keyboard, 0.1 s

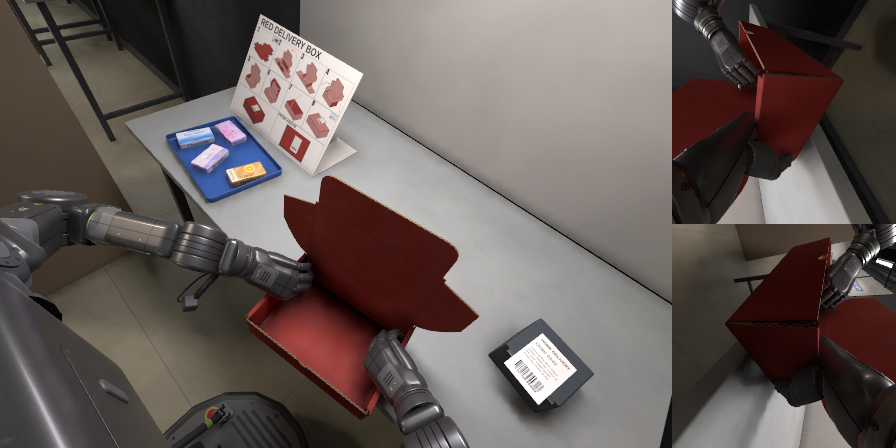R 179 611 178, 44 73 52, -76 0 65, 4, tips 13 37 123, 20 55 122, 4 56 125, -12 57 121, -27 57 109. L -24 601 328, 33 75 57, -83 -5 55, 5, tips 15 -41 123, 21 -62 124, 4 -61 125, -13 -61 121, -27 -62 109. Base. Camera 635, 9 78 62, 99 -11 0

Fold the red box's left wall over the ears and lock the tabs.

R> a1 x4 L> f3 x5 thumb -1 2 1 index 0 -2 0 middle 0 -1 1
